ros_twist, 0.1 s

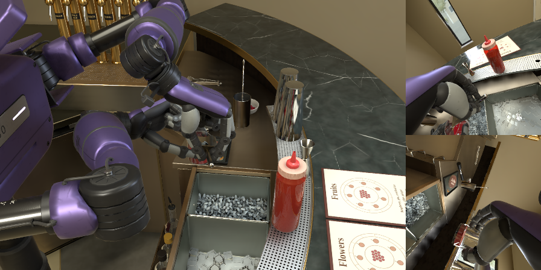R 590 290 1147, 93 -10 -36, 10 99 0, 74, tips 26 29 218, 42 129 219, 11 129 219, -18 75 98, -39 73 89. L 655 143 1230, 2 -6 -100, -95 -33 0, 10, tips 26 -63 218, 42 -98 220, 11 -99 219, -18 -75 98, -39 -73 89. Camera 790 -718 1926, -14 80 -59, 99 15 -3

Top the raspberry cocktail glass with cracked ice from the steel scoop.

right_twist: {linear: {x: 0.000, y: 0.000, z: 0.000}, angular: {x: 0.00, y: 0.00, z: 0.00}}
right_gripper: {position: 0.059}
right_thumb: {thumb_x: 0.000, thumb_y: 0.000, thumb_z: 0.000}
right_index: {index_x: 0.000, index_y: 0.000, index_z: 0.000}
right_middle: {middle_x: 0.000, middle_y: 0.000, middle_z: 0.000}
right_ring: {ring_x: 0.000, ring_y: 0.000, ring_z: 0.000}
right_little: {little_x: 0.000, little_y: 0.000, little_z: 0.000}
left_twist: {linear: {x: -0.012, y: 0.041, z: 0.050}, angular: {x: -0.46, y: -0.26, z: -0.01}}
left_gripper: {position: 0.000}
left_thumb: {thumb_x: 0.000, thumb_y: 0.000, thumb_z: 0.000}
left_index: {index_x: 0.000, index_y: 0.000, index_z: 0.000}
left_middle: {middle_x: 0.000, middle_y: 0.000, middle_z: 0.000}
left_ring: {ring_x: 0.000, ring_y: 0.000, ring_z: 0.000}
left_little: {little_x: 0.000, little_y: 0.000, little_z: 0.000}
